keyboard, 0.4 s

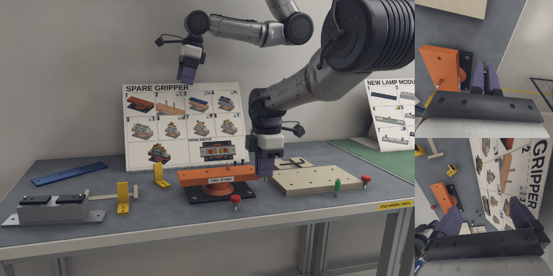R -72 99 1013, -22 97 -5, -21 0 98, 94. L 144 301 730, 0 100 0, 23 0 -97, 7. Base. Camera 392, 0 28 96, 100 0 0

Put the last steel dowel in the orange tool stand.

L> a96 r15 w31 x7
